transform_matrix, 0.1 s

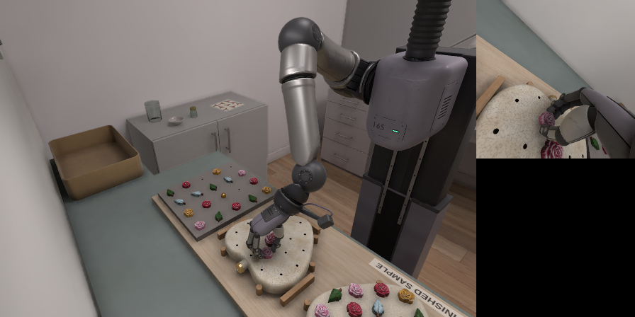R 515 -21 66, 0 0 -100, 93 -36 0, 19, tips 13 23 104, 20 54 105, 5 54 105, -9 36 47. Base. Camera 808 309 569, -49 -71 -51, -81 59 -5
matrix: 0.362 0.932 -0.003 0.515 0.932 -0.362 -0.003 -0.021 -0.004 -0.002 -1.000 0.066; gripper: 0.019; thumb: 0.013 0.023 0.104; index: 0.020 0.054 0.105; middle: 0.005 0.054 0.105; ring: -0.009 0.036 0.047
base: 0.000 0.000 0.000

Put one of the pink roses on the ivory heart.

matrix: 0.362 0.932 -0.003 0.515 0.932 -0.362 -0.003 -0.021 -0.004 -0.002 -1.000 0.069; gripper: 0.023; thumb: 0.013 0.021 0.104; index: 0.020 0.057 0.105; middle: 0.005 0.057 0.105
